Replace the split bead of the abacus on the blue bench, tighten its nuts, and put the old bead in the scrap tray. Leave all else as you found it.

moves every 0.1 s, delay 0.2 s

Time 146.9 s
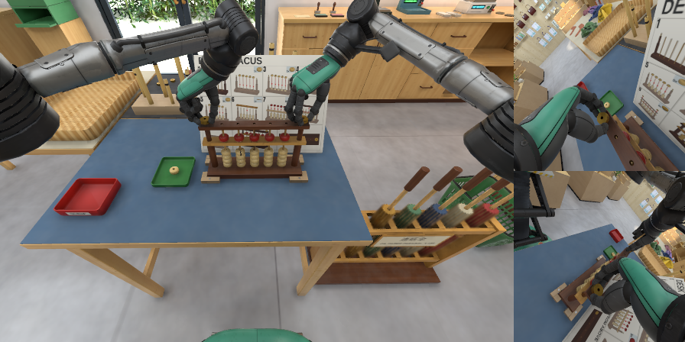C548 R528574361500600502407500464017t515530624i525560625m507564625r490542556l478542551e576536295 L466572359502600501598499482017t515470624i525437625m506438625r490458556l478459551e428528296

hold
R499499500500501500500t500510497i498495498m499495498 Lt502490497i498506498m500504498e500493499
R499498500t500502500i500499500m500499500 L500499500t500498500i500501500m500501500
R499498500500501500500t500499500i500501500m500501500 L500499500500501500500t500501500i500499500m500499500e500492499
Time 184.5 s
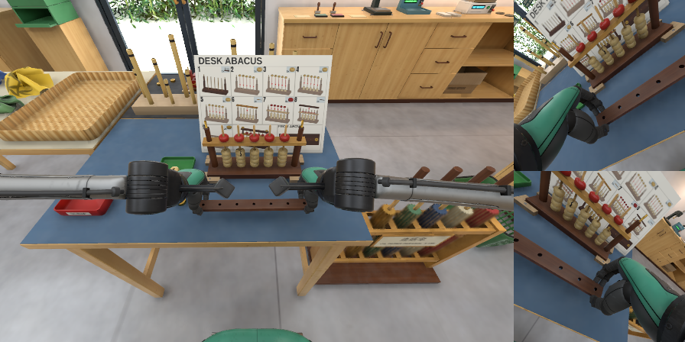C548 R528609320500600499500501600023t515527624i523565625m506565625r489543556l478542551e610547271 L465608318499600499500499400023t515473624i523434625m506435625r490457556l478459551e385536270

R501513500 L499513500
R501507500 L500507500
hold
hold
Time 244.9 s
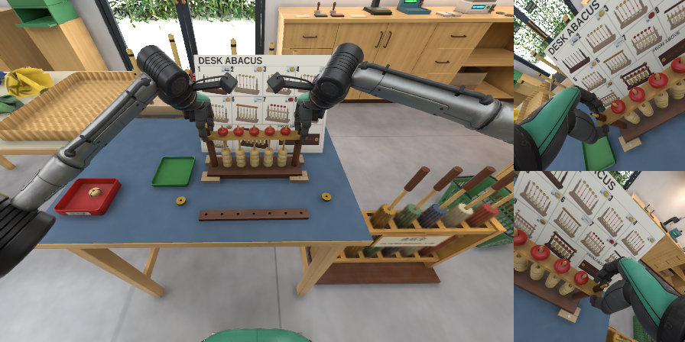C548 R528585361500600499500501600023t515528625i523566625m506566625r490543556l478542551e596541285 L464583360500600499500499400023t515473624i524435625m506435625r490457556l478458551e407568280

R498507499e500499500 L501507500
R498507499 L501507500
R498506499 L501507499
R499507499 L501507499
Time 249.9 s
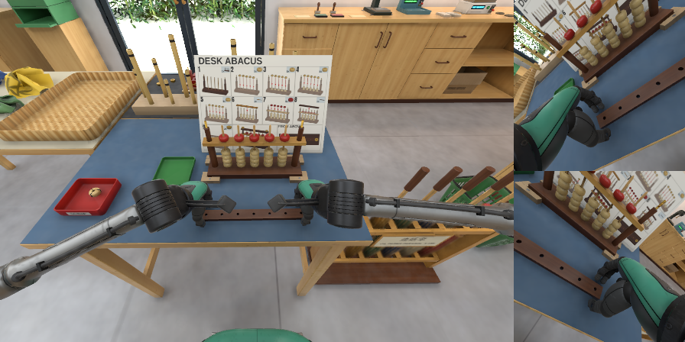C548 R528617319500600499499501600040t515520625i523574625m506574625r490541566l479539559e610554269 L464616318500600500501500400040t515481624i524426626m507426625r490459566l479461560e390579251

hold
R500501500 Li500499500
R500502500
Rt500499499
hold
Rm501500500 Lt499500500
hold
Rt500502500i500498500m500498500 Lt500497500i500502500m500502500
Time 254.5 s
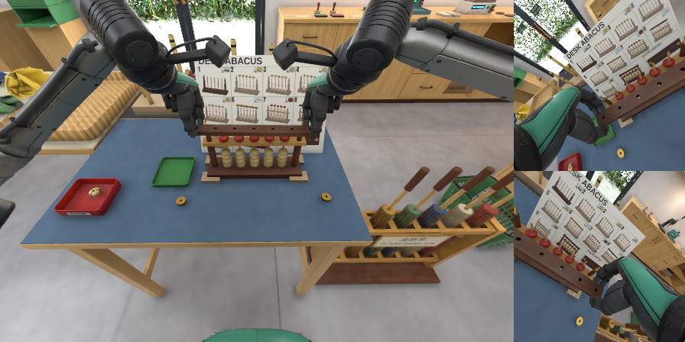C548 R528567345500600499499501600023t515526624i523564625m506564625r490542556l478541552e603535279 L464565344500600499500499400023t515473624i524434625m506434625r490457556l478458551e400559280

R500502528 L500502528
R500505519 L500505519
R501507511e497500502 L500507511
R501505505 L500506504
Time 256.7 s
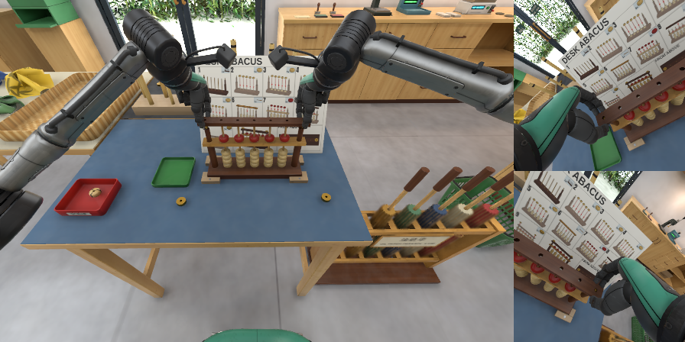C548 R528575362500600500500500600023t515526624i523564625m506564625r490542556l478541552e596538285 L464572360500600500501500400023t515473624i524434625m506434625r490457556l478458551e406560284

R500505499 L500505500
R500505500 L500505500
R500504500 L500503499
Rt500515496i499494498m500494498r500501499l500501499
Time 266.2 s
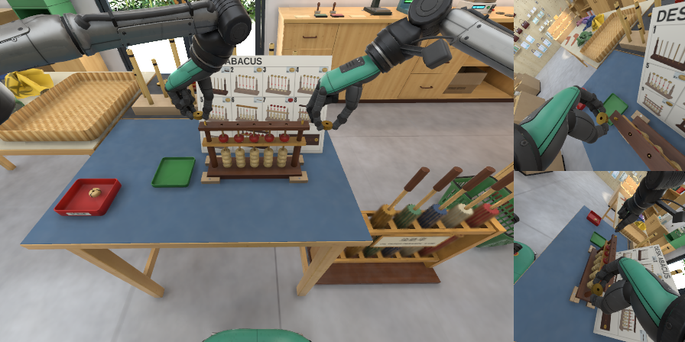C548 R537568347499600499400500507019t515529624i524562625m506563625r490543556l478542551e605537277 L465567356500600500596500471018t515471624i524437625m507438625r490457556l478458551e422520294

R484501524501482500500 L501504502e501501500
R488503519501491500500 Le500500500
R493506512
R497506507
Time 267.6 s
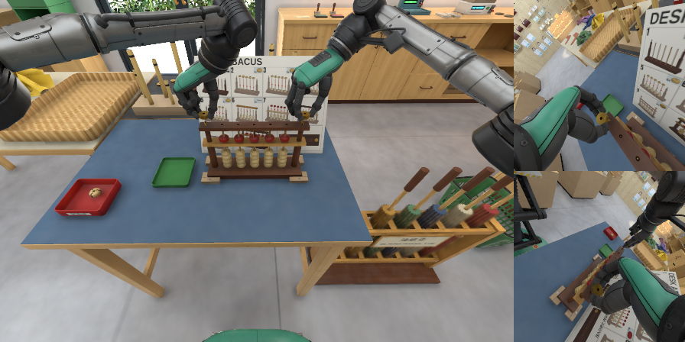C548 R528570361499600500404499473019t515529624i524562625m506563625r490543556l478542551e578535294 L466569359500600500596500472018t515471624i524437625m507438625r490457556l478458551e427520295

R500505500 L500504500e501494498
R500505500 L500504500e500496498
R500505499 L499505499e500497499
R500505500 L499505500e499499499
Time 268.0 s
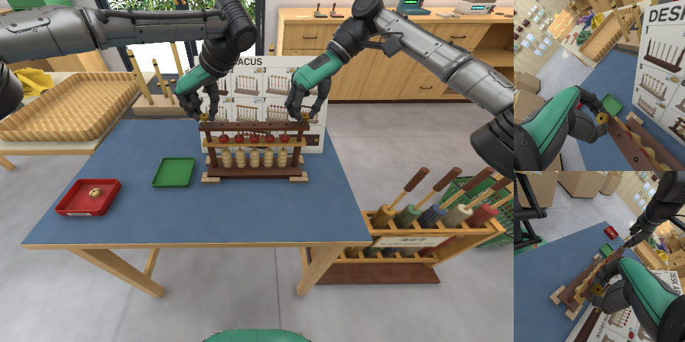C548 R528572361499600500404499473019t514529624i524562625m506563625r490543556l478542551e578536294 L466571359500600500596500472018t515471624i524437625m507438625r490457556l478458551e428517294

R500506500 L500505500
R500504500 L500504500
hold
R500499500 L500499500i500505499m499507497
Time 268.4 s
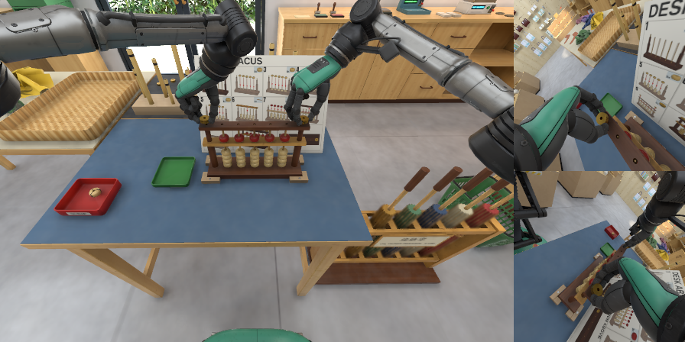C548 R528574361499600500404499473018t514529624i524562625m506563625r490543556l478542551e579537294 L466572359500600500596500472018t515471624i524438625m507438625r490457556l478458551e428516294

hold
R501500500
hold
Rt502512497m501494498
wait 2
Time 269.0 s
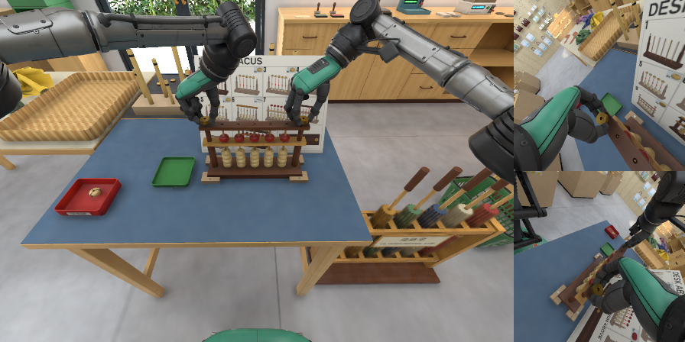C548 R528574361499600500404499473018t514529624i524562625m506563625r490543556l478542551e579537294 L466573359500600500596500472018t515471624i524438625m506438625r490457556l478458551e428517294

L500500500
hold
L500501500
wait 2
R501500500500502500500t502514496i498492498m499492497 L500500500500502500500t501486496i498505498m500508497
R501500500500511500500t502516495 L500500500500511500500t501484496i498506498
R500500500500523499500i498491497m499491496 L500500501500523500500t501484495
R500500499499537499500 L500500501500536500500
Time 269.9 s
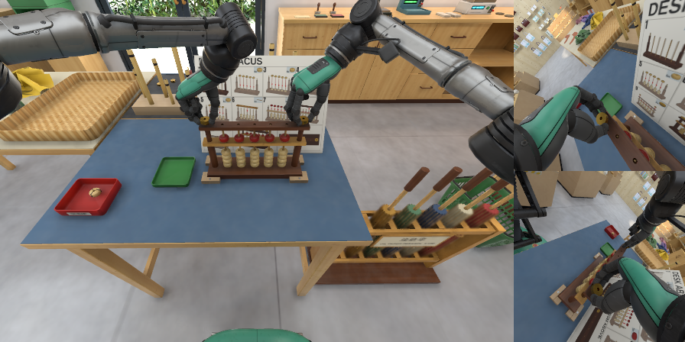C548 R528574361499600500403499474019t515530624i524563625m507563625r490543556l478542551e579537294 L466573359500600500596500471018t515471624i524438625m506438625r490457556l478458551e428517294

R500500499499547500500 L499501501500547500500
R500500499500553500500 L499501501500552500500
R499500499500554500500 L499501501500553500500
R499500500500553500500 L499501500500553499500
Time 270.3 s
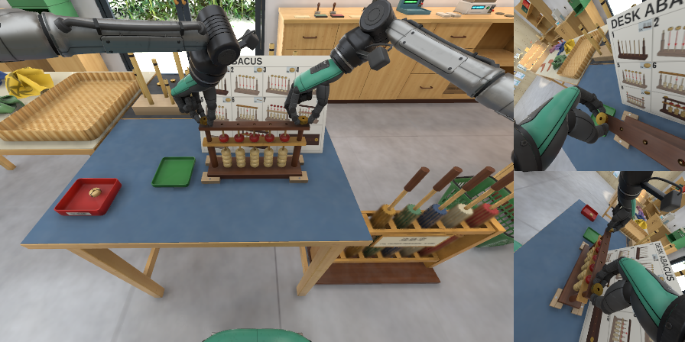C548 R528574361501600499402501521018t515530624i523563625m506563625r490543556l478542551e592539288 L466573359500600500572500430018t515471624i523438625m506439625r490457556l478458551e416516290

R499501500500553500500 L498501500500553499500
R499501500500554500500 L498501500500553500500
R499500500500554500500 L499501501500553500500
R500501500500553499500 L499501501500552500500
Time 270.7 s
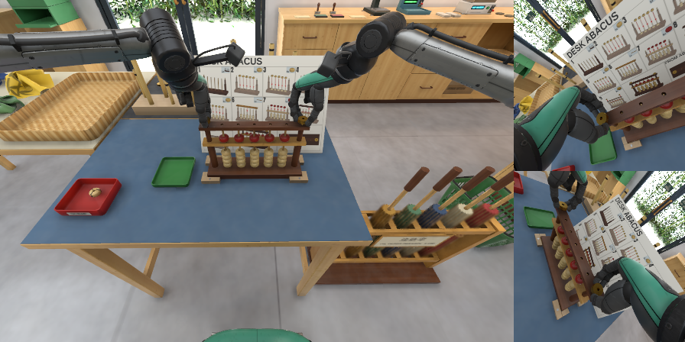C548 R527574361500600499443501583018t515530624i523563625m506563625r490543556l478542551e600536282 L466573359500600500504500400018t516471624i523438625m506439625r490457556l478458551e399520282

R500501501500553499500 L498501501500552500500t498484496i499507498
R500501501500554499500 L498502501500552500500
R500501501500554499500 L499502501500553500500
R500501501500554499500 L499502501499553500500
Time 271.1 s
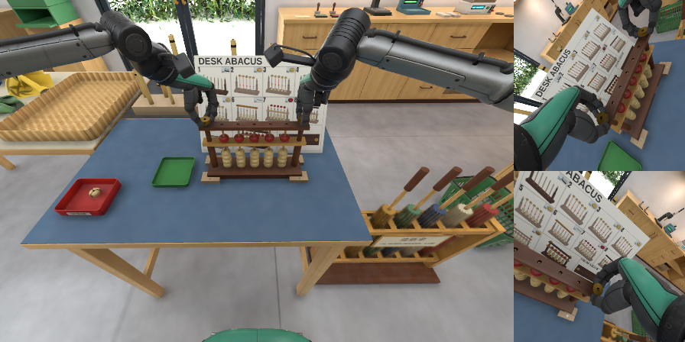C548 R527574361499600499516501599018t515530624i523563625m506563625r490543556l478542551e594533287 L466573359498600500434499425017t517470624i524437625m506439625r490457556l478458551e394527279

R500501501499553499500 L499502501499553500500
R499501501499549499500 L500502500499550500500
R499501501499540499500 L500502500499541500500t497486495i499509497m500509496
R499501500500528500500 L500502499499528500500
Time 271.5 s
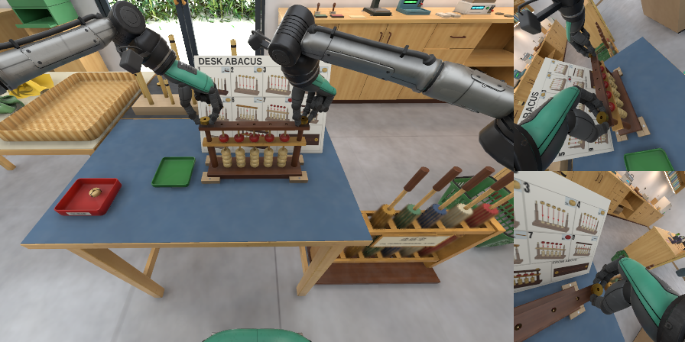C548 R527574362499600501580501560018t515529624i523562625m506562624r490543556l478542551e576533295 L466573360498600502400498491017t517469624i524436626m506438625r490457556l478458551e403533287

R499500500500514500500 L500501499499514500500
hold
hold
R498499501t502514496i499493498m500494498e498494500 L499499501t501487497i499506499m499508497
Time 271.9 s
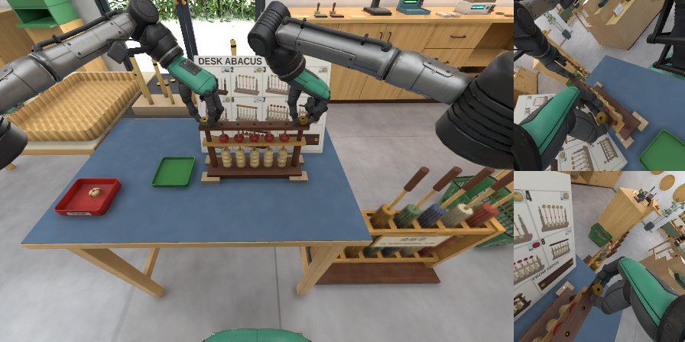C548 R527574362499600501598501521018t514529624i523562625m506562624r490543556l478542551e565531298 L466573359500600503406499533017t514470624i524438625m506438625r490457556l478458551e415534293

R498498501500499500500t501506498i500497499m500497499e499490499 L498498501500499500500t500495499i499502500m500503499
Rt500499500i500501500m500500499e500491499 Lt500501500i500500499m501500500
R498499500500497500500m500501500 L499499500500497500500t500501500i500499500m500499500
R499499499500487500500t500498500i500501500m500501500e510487497 L499499499500488500500t500502500i500499500m500499500
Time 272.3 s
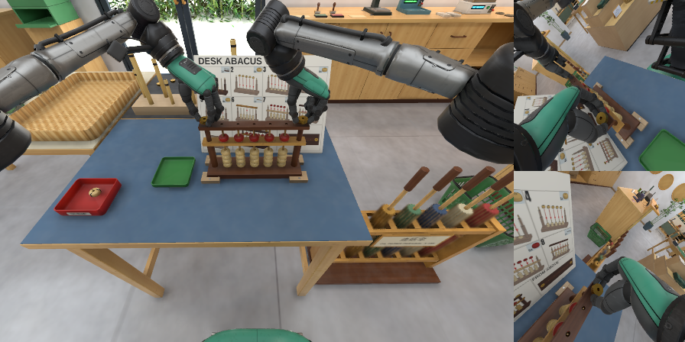C548 R527574362499600501598500521019t514529624i523562625m506563625r490543556l478542551e564528298 L466572360500600502406499533018t514470624i524437625m506437625r490457556l478458551e415534293

R499499499500476500500t500498500i500502500m500502500 L499499500500476499500t500502500i500498500m500498500
R500499498500461500500t500495500i500504500m500504500e535487489 L499500500500461499500t500504500i500496500m500496500e461498479
R500500498500450500500t500495500i500506500m500506500r500499502l500500503 L499500500500450499500t500505500i499493499m500493499r500501502l500501504
R501499498501447500500i500505500m501505500r500498506l501498505 L499499500500446499500t501504500i499494500r500502506l500501503
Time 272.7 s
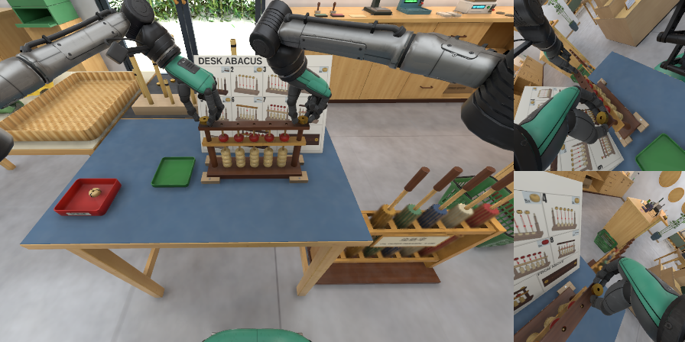C548 R527573362500600501592500538024t514527624i523565625m506566625r490543556l478542551e569524296 L466572360499600502401499516023t514473624i525434625m506434626r490457556l478458551e410534290

R501499499501447500500r500499504l501497504 L501499499500447498500i499496500m500497500r500502504l501502506e471487476
R501500499500448500500t501499500r500498506l501498504 L501499499501449498500i500499500r500502506
R501500499500450501500r500499505l500499504 L501499499501450499500t500501500i500501500r500501505l500500503
R501500499500450501500i500501500r500499503l500500503 L501500499500450499500t500501500l500500502
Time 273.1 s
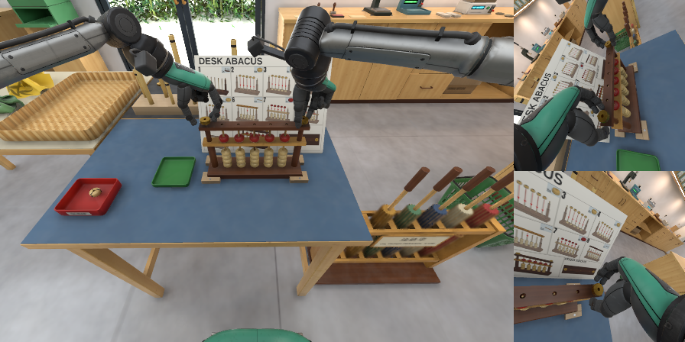C548 R527573361500600500543500590034t514522624i523571625m506572625r490541561l479540555e587523289 L465572360499600501416499446035t515477624i524427625m506428625r490459560l478460555e395531281

R501499500500449501500r500500502 L502500500500449499500r500500502e509493507
R501499501500449501500 L502500500500449500500
R502499501500450501500 L501500500500449501500r500500501l501500501
R502500501500450501500 L501500500500449501500
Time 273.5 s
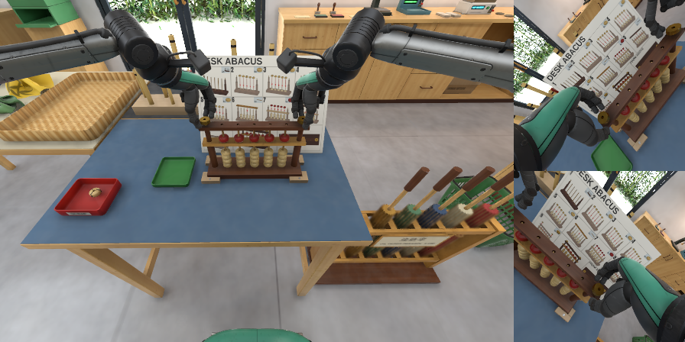C548 R527574361501600500471501596035t515522624i523572625m507572625r490540565l478539559e599528282 L465573360500600500473500404035t515478624i524428625m506428625r490460565l478461559e394526279

R502500501500449501500e488513510 L501500500500449501500e538491524
R501500501500448501500 L501500500499449501500e542490522
R501499501500446501500 L501499500499446501500
R500500500500445501500 L501499499499445501500e552495520
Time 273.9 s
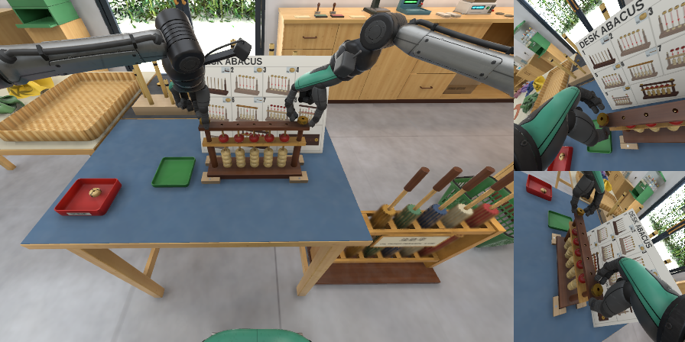C548 R527574361501600500415501553035t515522624i523572625m507572625r490540566l478539559e598533283 L466573360501600501544500410035t515478624i524428625m506428625r490460566l479461560e405523287

R500500500500452501500 L502500498499452501500e548491514
R501500500499464500500 L501499498499464501500e538489508
R501499499499479500500 L501498498499479501500
R500500499500491499500
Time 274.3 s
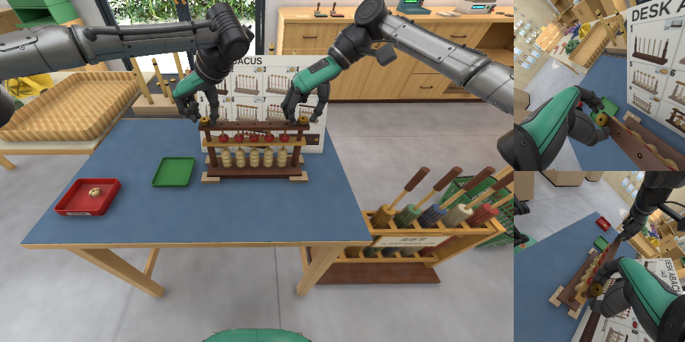C548 R528574361500600501402500482036t515522624i523572625m507572625r490540566l478539559e582535293 L466573359500600500593500464035t515478624i524428625m506428625r490460566l479461560e424520294

R500500499500498499500 L501499499500498500500
L500500499
hold
hold
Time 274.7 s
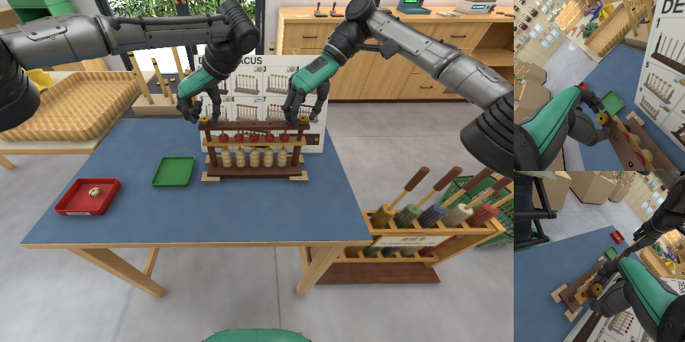C548 R528574361500600500407500463036t515522624i523572625m507572625r490540566l478539559e575534296 L466572359500600500598500482035t515478624i524428625m506428625r490460566l479461560e430519295

hold
Rt500504500i500496500m500496500 Lt500496500i500504500m500504500
R501500500500501500500 L501500499500501500500m500505500
Rt500504500i500496500m500495500 Lt500496500i500504500m500505500
R501500500500501500500t500503500i500496500m500495500 L500499500500501500500t500496500i500504500m500505500
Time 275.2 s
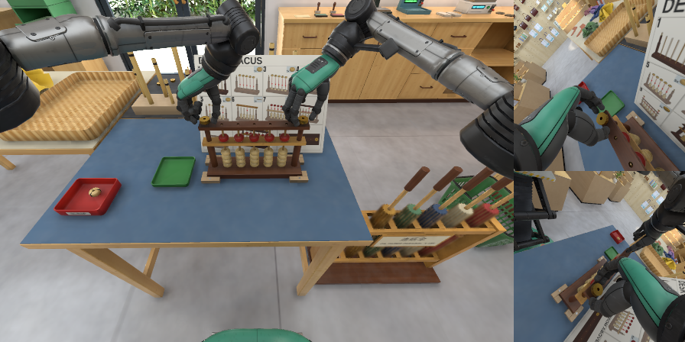C548 R528574361500600500407500463031t515524624i523570625m507570625r490540566l478539559e575534296 L466573359500600500598500482031t515476624i524430625m506430625r490460566l479461560e430519295

R500500499500501500500t500503500i500496500m500495500 L500499500500501500500t500496500i500504500m500505500
Rt500503500i500496500m499500500 L500499500500501500500t500496500i500504500m500505500
R500500500500505500500t500503500i500496500m500501500 L500500499500506500500t500501500i500504500m500501500
R500499500500516500500t500504500i500496500 L500500500500516500500t500498500i500501500m500501500
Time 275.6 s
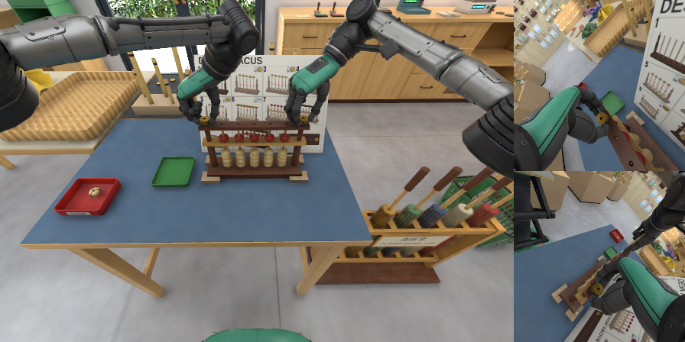C548 R528574361500600500406500465023t515528624i523565625m507566625r490540566l478539559e575535295 L466572359500600500598500481022t515472624i524435625m506436625r490460566l479461560e430519295

R500499499500528499500t500501500i500499500m500498500 L500500500500528500500t501491498i499503499m500504498r500500498l500500499
R500499499500541499500t500506499i499497499m500495499r500500499l501500499 L500500500500541500500t501487496i499505498m500506497r500500497l500500497
R499500500500550500500t502512496i499494497m499493497r500500497l501500497 L499500500500550500500r500500497
R499500500501554500500t502515495i499492497m499491496 L499500500500553499500t500487496i499507498m499508497r500500497l501500497
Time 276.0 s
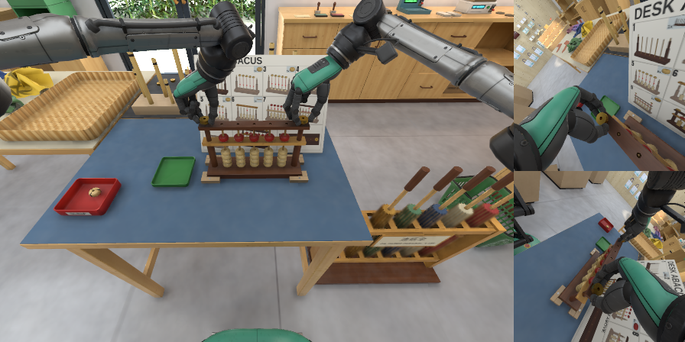C548 R528574361501600500400501493021t515529624i524564626m506566626r490540566l479539559e583536292 L466573359500600500588500453019t516471624i524436625m506436625r490460565l479461559e424518294

R499500500501555500500r500500497l501500497 L499499500499554499500t500485496i499508498m499508497r500500497
R499499500500555500500t501514496i499492498m500491497r500500497 L499499500500554499500t500484496m500509497r500500497l501499498
R499499500500554500500l500500498 L499500500500554499500r500500497l500500498
R500499500500554500500r500500497l500500498 L498500500500554499500t499484495l500500498
